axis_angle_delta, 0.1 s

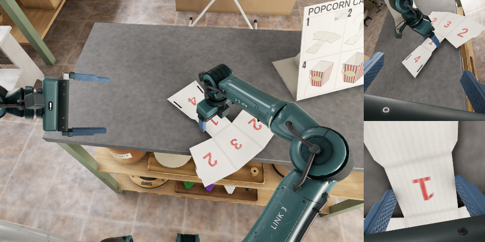R 520 -256 869, 0 -1 -100, 60 -80 1, 84. L 439 29 1097, 22 -85 -47, -73 17 -66, 110. Base. Camera 121 -170 1556, 50 2 -86, -3 -100 -4

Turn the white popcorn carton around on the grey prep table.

right position: 0.4 0.4 -0.1; rotation: 0.01 -0.03 -1.00 18.0; gripper: 8.1
left position: 1.1 0.4 -0.3; rotation: -0.77 0.17 0.62 9.7
base: 0.0 0.0 0.0
